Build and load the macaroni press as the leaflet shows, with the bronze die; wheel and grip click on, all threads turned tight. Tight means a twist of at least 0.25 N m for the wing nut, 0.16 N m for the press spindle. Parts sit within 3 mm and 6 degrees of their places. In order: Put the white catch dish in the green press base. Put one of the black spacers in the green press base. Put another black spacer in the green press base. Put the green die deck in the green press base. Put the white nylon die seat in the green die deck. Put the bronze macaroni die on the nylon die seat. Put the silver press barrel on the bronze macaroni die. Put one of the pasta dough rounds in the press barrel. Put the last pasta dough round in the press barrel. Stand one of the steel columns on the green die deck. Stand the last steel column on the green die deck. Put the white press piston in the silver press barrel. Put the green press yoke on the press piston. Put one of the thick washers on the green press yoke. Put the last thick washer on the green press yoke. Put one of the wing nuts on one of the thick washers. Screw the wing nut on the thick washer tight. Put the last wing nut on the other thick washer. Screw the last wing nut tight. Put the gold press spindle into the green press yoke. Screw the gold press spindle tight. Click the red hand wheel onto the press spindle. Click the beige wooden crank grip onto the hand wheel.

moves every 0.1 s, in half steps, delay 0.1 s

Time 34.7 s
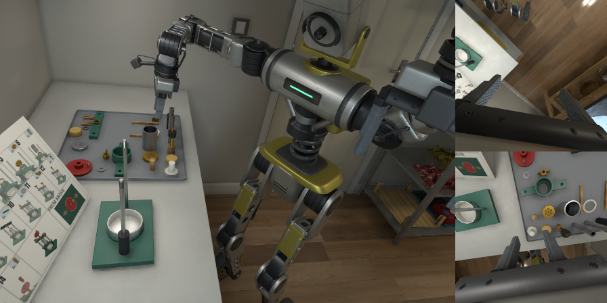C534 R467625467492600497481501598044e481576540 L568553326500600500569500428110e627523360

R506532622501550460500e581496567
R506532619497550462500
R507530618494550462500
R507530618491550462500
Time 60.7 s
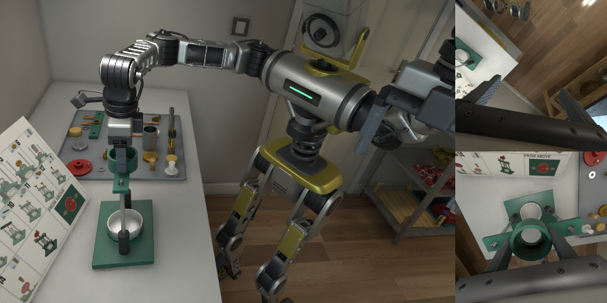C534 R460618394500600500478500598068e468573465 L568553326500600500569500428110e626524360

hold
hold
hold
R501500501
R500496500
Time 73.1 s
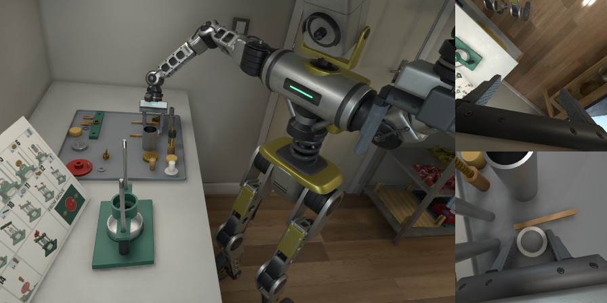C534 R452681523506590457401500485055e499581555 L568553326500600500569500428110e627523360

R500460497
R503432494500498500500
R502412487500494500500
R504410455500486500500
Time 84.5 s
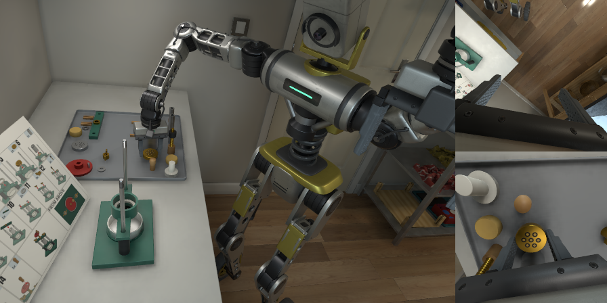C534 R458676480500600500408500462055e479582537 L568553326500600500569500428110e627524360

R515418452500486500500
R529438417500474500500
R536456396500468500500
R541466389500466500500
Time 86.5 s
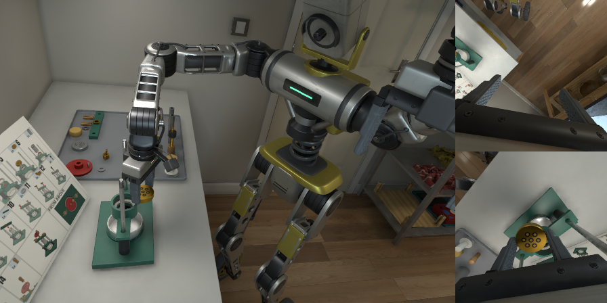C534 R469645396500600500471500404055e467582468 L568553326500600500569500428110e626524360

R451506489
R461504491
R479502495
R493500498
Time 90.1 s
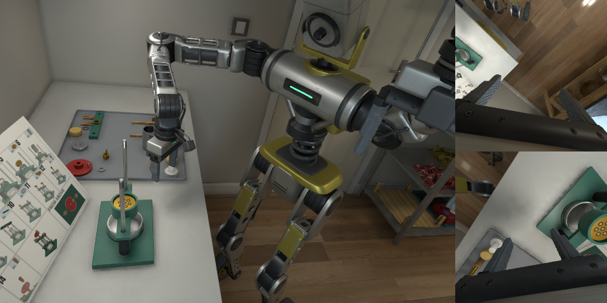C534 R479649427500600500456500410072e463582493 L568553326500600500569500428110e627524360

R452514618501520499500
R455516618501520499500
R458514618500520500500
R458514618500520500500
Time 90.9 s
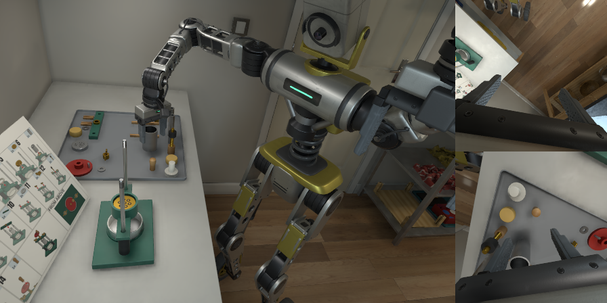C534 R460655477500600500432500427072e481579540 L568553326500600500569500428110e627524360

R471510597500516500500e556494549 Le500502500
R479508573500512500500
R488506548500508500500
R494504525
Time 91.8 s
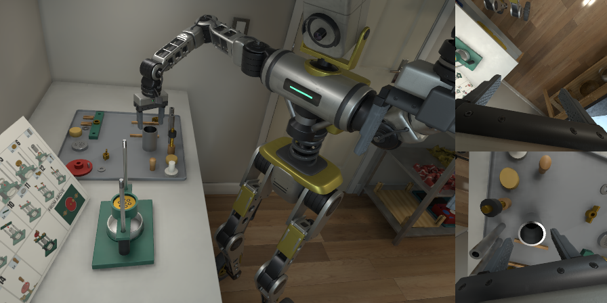C534 R455657498500600500424500435072e495576552 L568553326500600500569500428110e627524360

R499528499501502501500
R499540499
R500540500
R500532500
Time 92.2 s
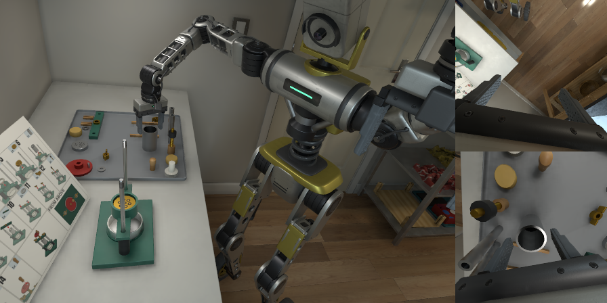C534 R454664498500600500423500436072e492577551 L568553326500600500569500428110e627524360

R499522501
R500512500
R500504500
hold
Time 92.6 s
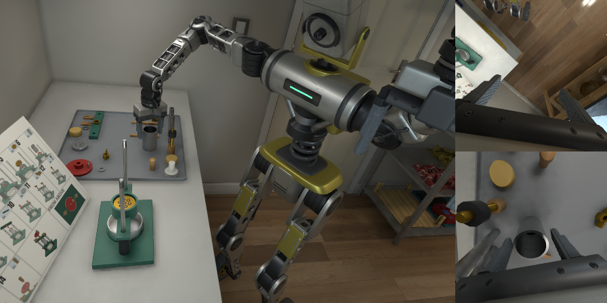C534 R454668498500600500423500436072e490577549 L568553326500600500569500428110e627524360

R500500500500500500492
hold
hold
R500500500500500500492
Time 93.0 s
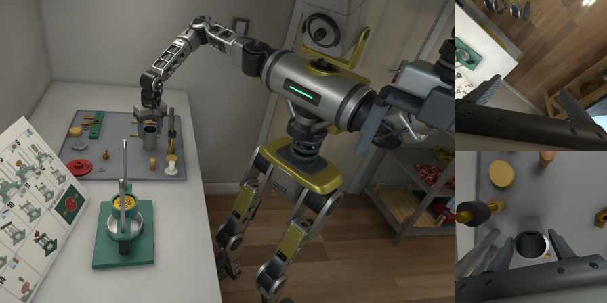C534 R454668498500600500423500436064e490577549 L568553326500600500569500428110e627524360

hold
R500500500500500500492
hold
hold
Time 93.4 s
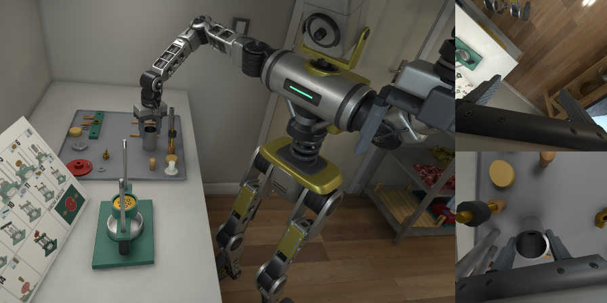C534 R454668498499600500423500436055e490577549 L568553326500600500569500428110e627524360

hold
R500498500500500500492
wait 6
R500480500
R502460496500498500500
R506444477499492499500
R514436454500486500500
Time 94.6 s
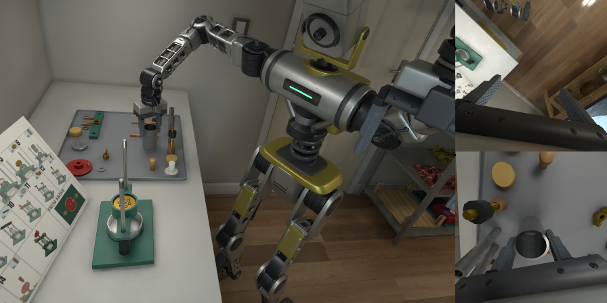C534 R454664498500600500424500436055e492577550 L568553326500600500569500428110e627524360

R520442423500476500500
R528456399500468500500
R532466386500464500500
R535466386500464500500
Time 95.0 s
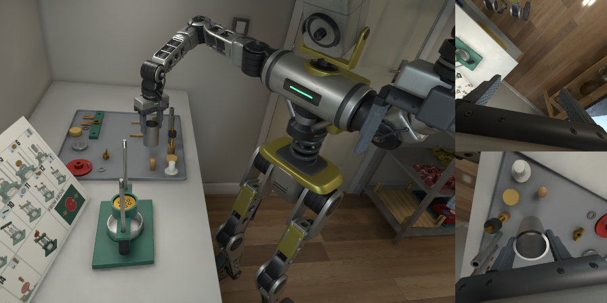C534 R458653483500600500435500424055e487578546 L568553326500600500569500428110e627524360

R538466386499464499500e437506422
R539466388499464499500e438498410
R541466389500464500500
R540464392500464500500
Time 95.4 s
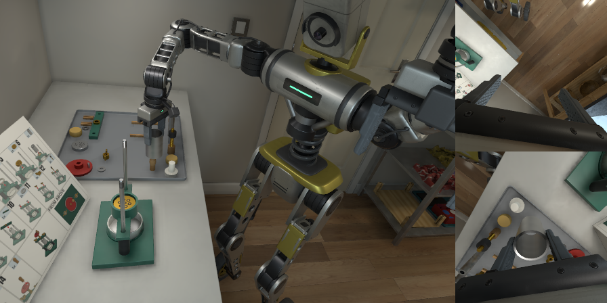C534 R466646458500600500458500409055e473579529 L568553326500600500569500428110e627524360

R542464391499464501500
R543464389499466501500
R543466389500466500500e477486384
R542466391499464499500e491482384
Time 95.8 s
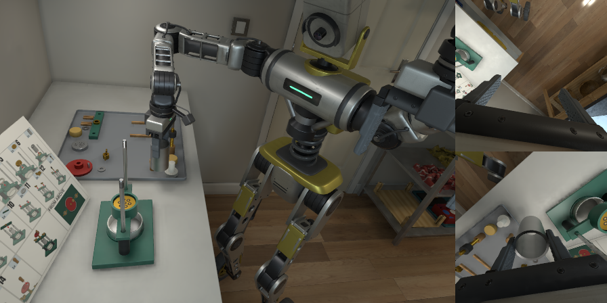C534 R475639435500600501483501401055e464578505 L568553326500600500569500428110e627524360

R542466391499464499500e500484381
R538466392499464501500e508486390
R515472400499470501500e515488403
R488482415500476500500e516496427
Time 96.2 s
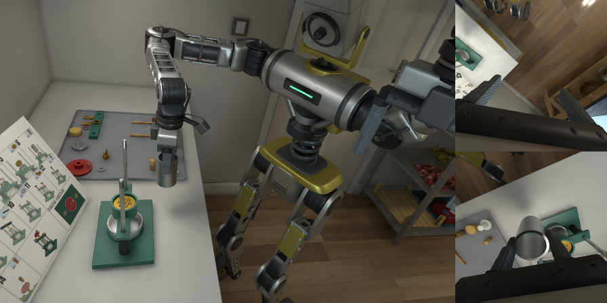C534 R484632411500600501510501400055e463575480 L568553326500600500569500428110e627524360

R460492441499484499500e512498452
R444502465
R437508480499498501500
R439508486
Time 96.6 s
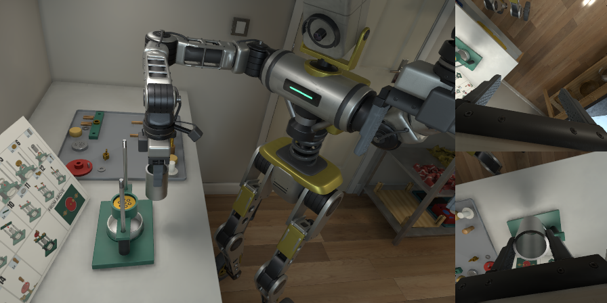C534 R477631398501600501522500402055e466574469 L568553326500600500569500428110e626524360

R441508487
R442508489
R451506489
R462504492
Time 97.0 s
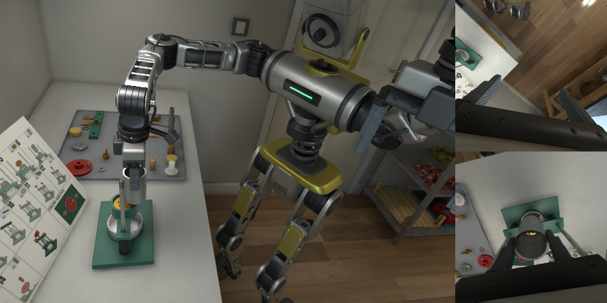C534 R465633395500600500522500403055e467576467 L568553326500600500569500428110e626524360

R479500495
hold
hold
hold
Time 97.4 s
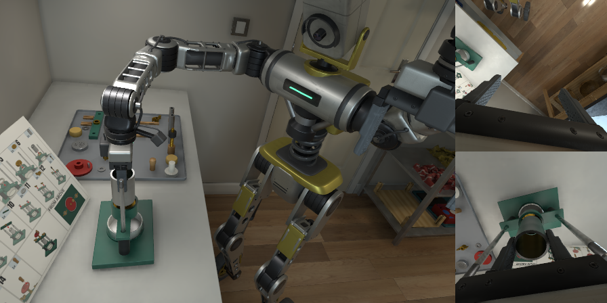C534 R459634394500600500522500403055e467576465 L568553326500600500569500428110e626524360

hold
R501502501
R504508502
R504512502
R503510500499500501500
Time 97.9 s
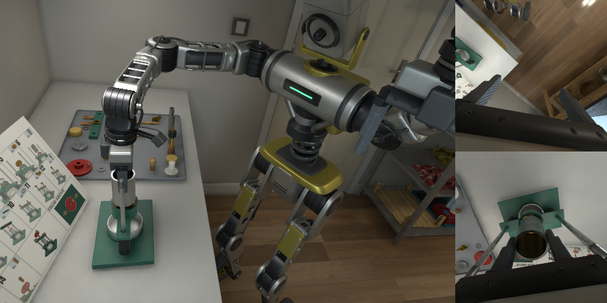C534 R460635394500600500522500402055e467577465 L568553326500600500569500428110e626524360

R500510500
R500510500
hold
hold
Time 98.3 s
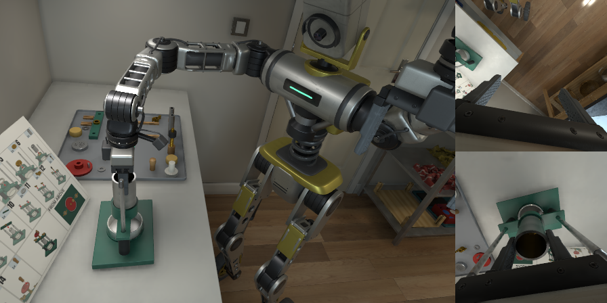C534 R460637394500600500522500402055e467578465 L569553326500600500569500428110e626524360

hold
R499502501
R499494501
R499488501
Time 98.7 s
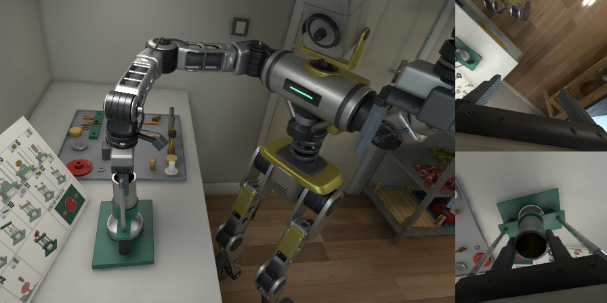C534 R460637394500600500522500402055e467578465 L569553326500600500569500428110e626524360

R500484500
R500486500
hold
R500496500
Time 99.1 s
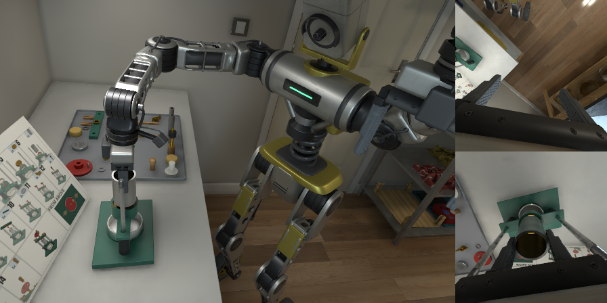C534 R460635394499600500522500402055e467577466 L568553326500600500569500428110e626524360

hold
hold
R500504500499500501500
R500510500
R500514500
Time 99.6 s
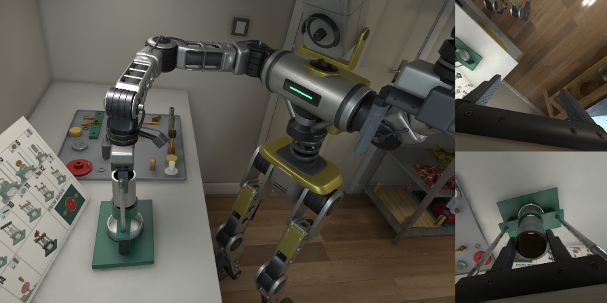C534 R460636394499600499522499403055e467577466 L568553326500600500569500428110e626524360

R500512500
hold
R500500500
hold
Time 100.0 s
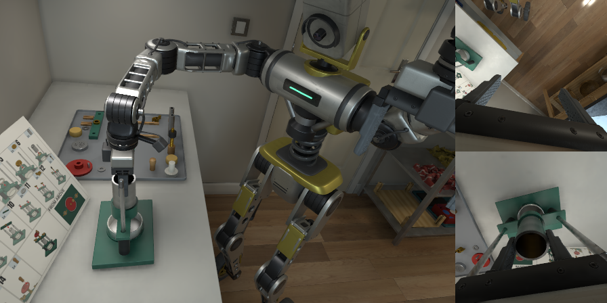C534 R460638394499600499522499402055e467578466 L568553326500600500569500428110e626524360

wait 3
R501500499500500500510
hold
R501498501
hold
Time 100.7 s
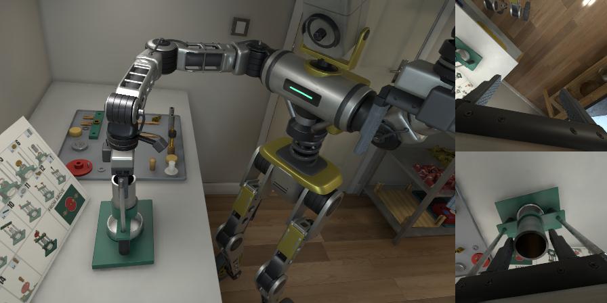C534 R460638393499600499522499402065e467578466 L568553326500600500569500428110e626524360

R508500503
R525496506
R548492512
R568488516
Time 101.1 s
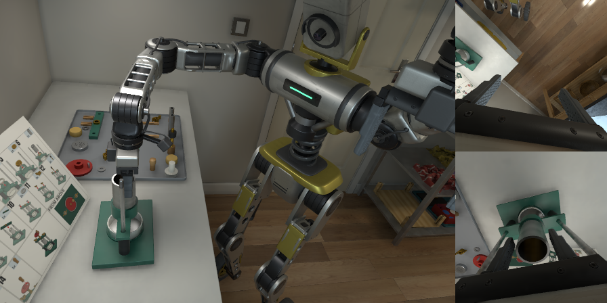C534 R464637395499600499522499402065e467578467 L568553326500600500569500428110e626524360

R577488517
R579488519
R574494531501504501496
R568502551501510501500e491494531
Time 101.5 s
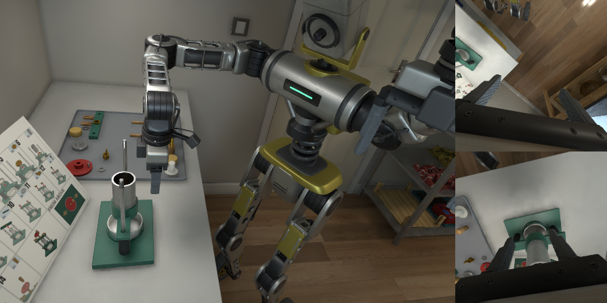C534 R480635398498600499522499402063e466577469 L568553326500600500569500428110e626524360

R546518577500520503500e486498558
R513538601498528504500
R490550614500534506500
R485550617501536504500
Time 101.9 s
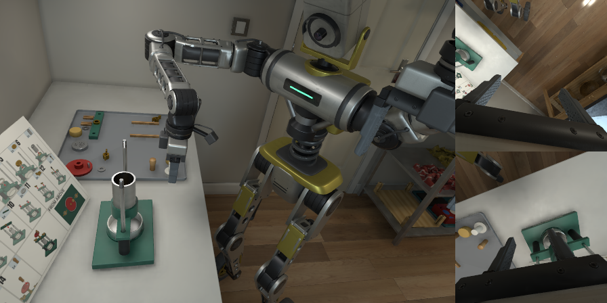C534 R487640416495600499506499400061e463577481 L569553326500600500569500428110e627524360

R485550617503534506500
R485552617503534506500
R483552618501534507500
R483550618501536507500
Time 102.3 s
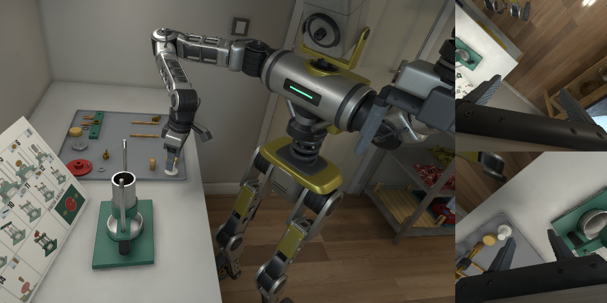C534 R484651441490600501480499402061e464581504 L568553326500600500569500428110e627524360

R485550617503536506500
R485550617506534506500
R486550613506532506500
R487550602503530506500
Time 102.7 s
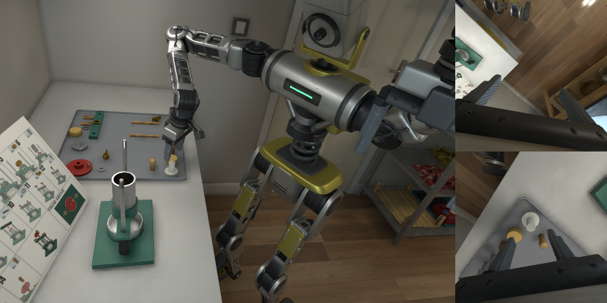C534 R480662467487599507455500410061e472583527 L568553326500600500569500428110e627524360

R490546573501522504500
R495542538501510501500
R498530513
R499514501
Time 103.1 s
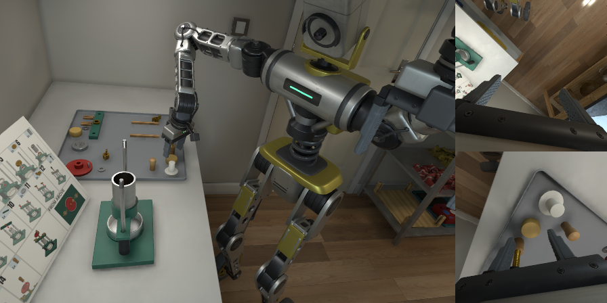C534 R479672480486599509444500417061e479582537 L568553326500600500569500428110e627524360

R500504500500502500500
hold
hold
R499510499
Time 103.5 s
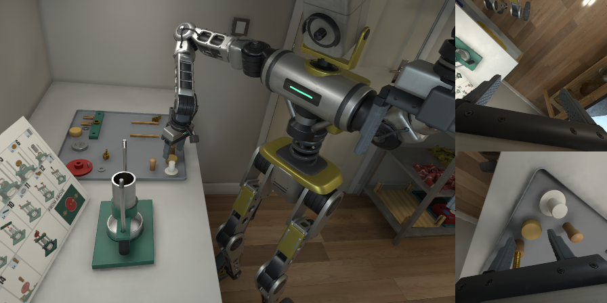C534 R479673480486599510444500417061e479583537 L568553326500600500569500428110e627524360

R497522500
R497530500
R500530500
R500524500
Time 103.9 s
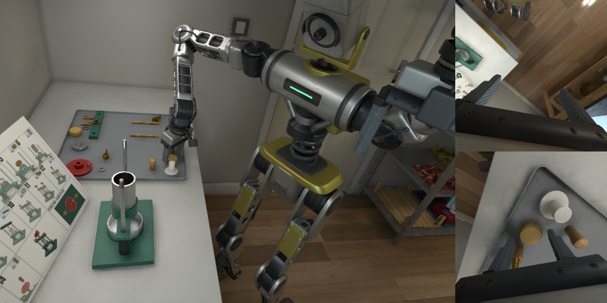C534 R478678480486599510444500417061e478584535 L568553326500600500569500428110e627524360

R500516500
R500508500
hold
hold
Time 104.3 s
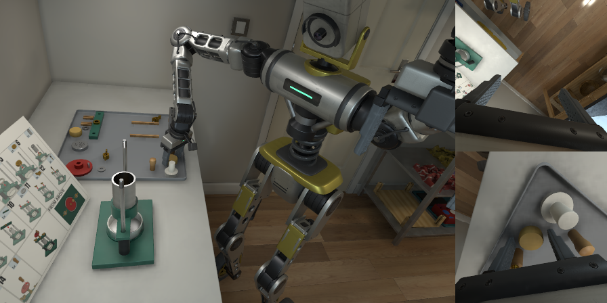C534 R478681480486599510444500417061e477586533 L568553326500600500569500428110e627524360

R500500500501500501497
hold
R500500500500500500497
hold
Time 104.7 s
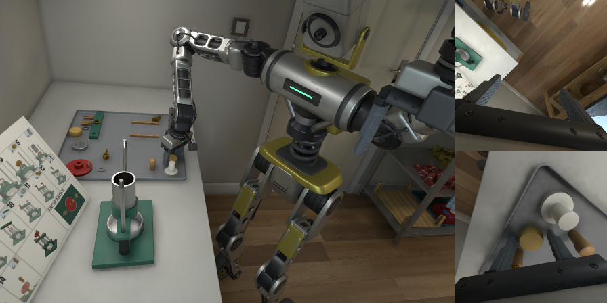C534 R478681480485598510444500417055e476586533 L568553326500600500569500428110e627524360

R500500500500500500497
hold
R500500500500500500497
hold
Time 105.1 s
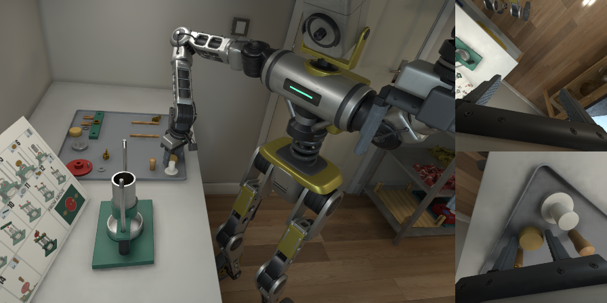C534 R478681480485598510444500417049e476586533 L568553326500600500569500428110e627524360

R500500500500500500497
hold
R500500500500500500497
hold
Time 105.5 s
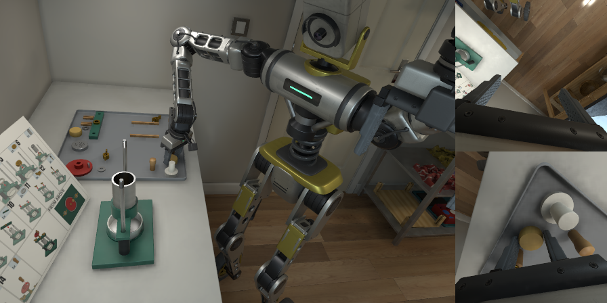C534 R478681480485598510444500417044e476586533 L568553326500600500569500428110e627524360

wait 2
R500500500500500500497
R500500500500500500496
R500502500
hold
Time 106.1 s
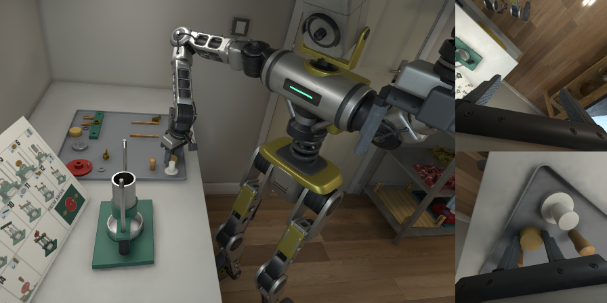C534 R478681480485598510444500417041e476586533 L568553326500600500569500428110e627524360

hold
R500484500
R500462500
R499430499
R499406496500498500500
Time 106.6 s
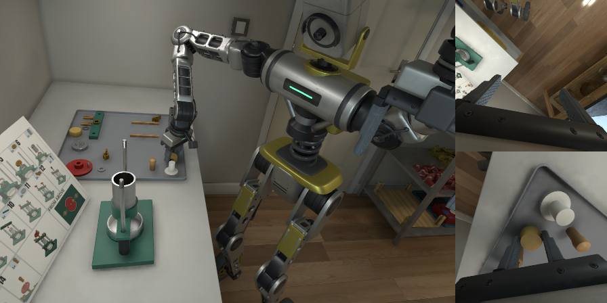C534 R478677480485598510444500417040e477584535 L568553326500600500569500428110e627524360

R496392479500494500500
R491390459500488500500
R484402432500480500500
R479416409501474499500e446490430
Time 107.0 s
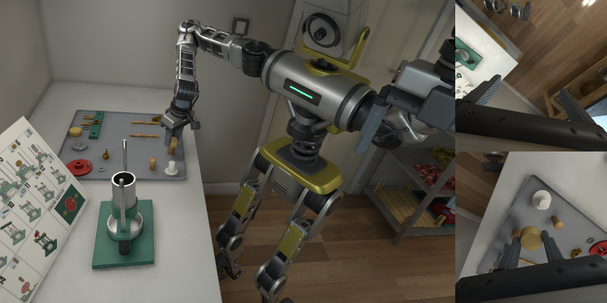C534 R477655475485598509447499415040e481580539 L568553326500600500569500428110e627524360

R477424398501472499500e440484411
R475426396500472500500e447480407
R478428396500472500500e458478407
R478428396500472500500e465472406
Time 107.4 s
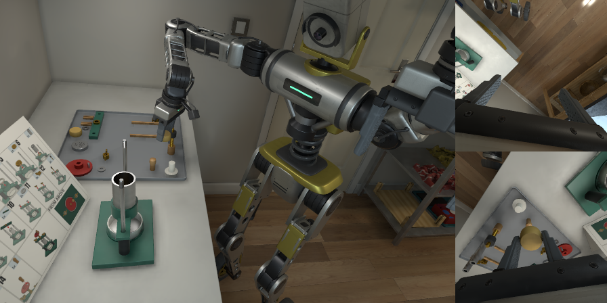C534 R472638455484598506465500406040e470577523 L568553326500600500569500428110e627524360

R478428396500472500500
R478428396499472501500
R478428396499472501500
R477428398500472500500
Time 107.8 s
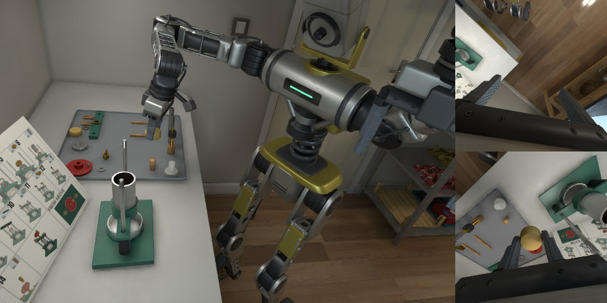C534 R468623433483599503485500401040e464571502 L568553326500600500569500428110e627524360

R477430398500472500500
R478434396499472501500
R478452396499472501500
R478480399499474501500
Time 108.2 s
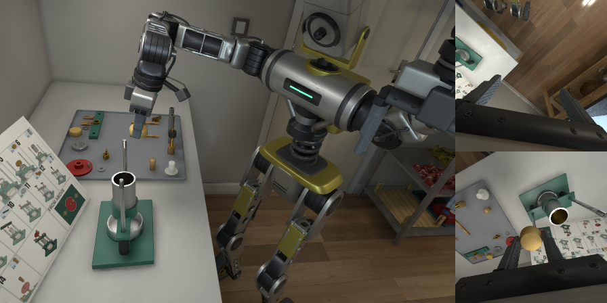C534 R463608411483599499506500400040e464565482 L568553326500600500569500428110e627524360

R482528423499480501500
R487570452499486501500
R492590480
R497588494e496534501
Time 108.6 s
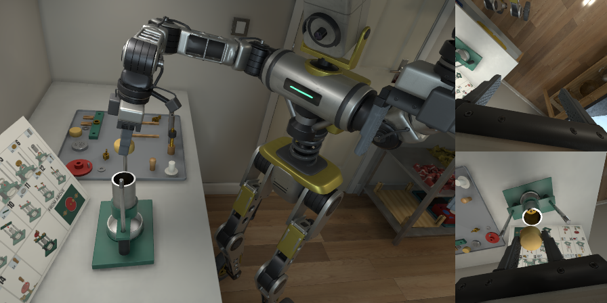C534 R460611394483599497521500402040e467566468 L568553326500600500569500428110e627524360

R500570500
R500548500
R499524501
hold
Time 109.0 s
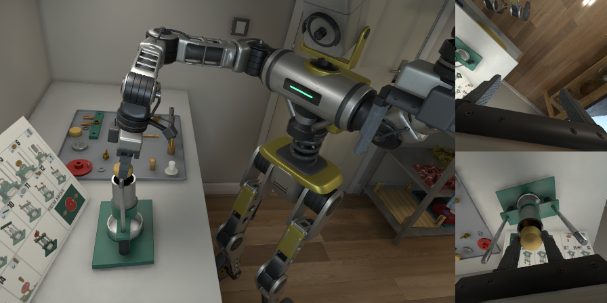C534 R459626393483598496522500402040e467572468 L568553326500600500569500428110e627524360

hold
hold
R503506500
R504514502
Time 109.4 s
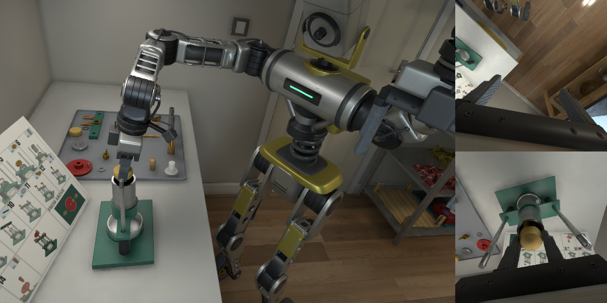C534 R459627394483598496522500402040e466573468 L568553326500600500569500428110e627524360

R503518500
R500514500
R500508500499500501500
hold
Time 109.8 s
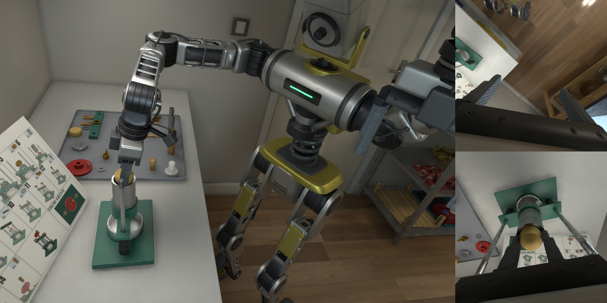C534 R460631394483598496522500402040e466574468 L568553326500600500569500428110e627524360

hold
R500500500500500500514
hold
hold
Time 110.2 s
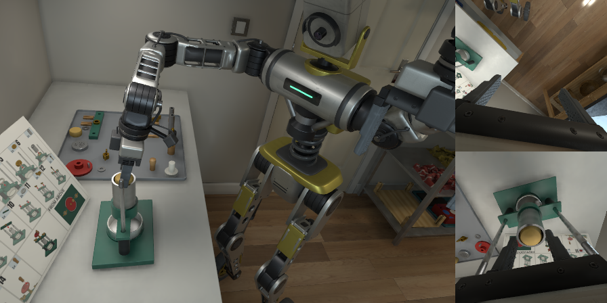C534 R460631394482598495522499402054e466574468 L568553326500600500569500428110e627524360

hold
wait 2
R500496500
R500482500
R500462500
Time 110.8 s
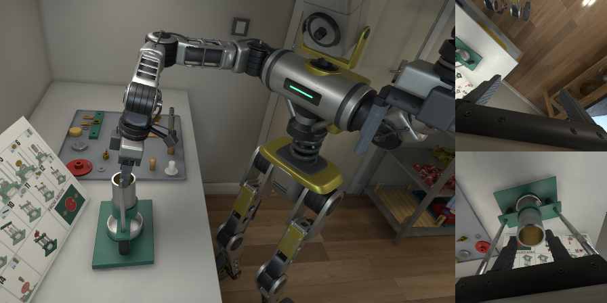C534 R460631394482598495522499402054e466574468 L568553326500600500569500428110e627524360

R499436501500502500500
R496414507501506499500
R481412529503524494500
R466426554502544490500
